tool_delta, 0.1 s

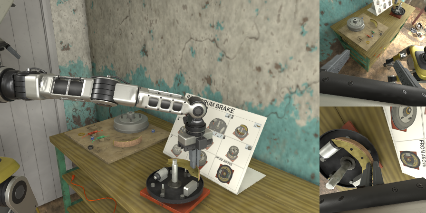R 111 530 890, 0 100 1, 88 -1 48, 4. L -728 242 1389, 74 64 -20, -33 9 -94, 110. Base. Camera 631, -1 34 94, 100 2 0

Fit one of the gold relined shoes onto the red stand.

R501500506500500500496 L500500500
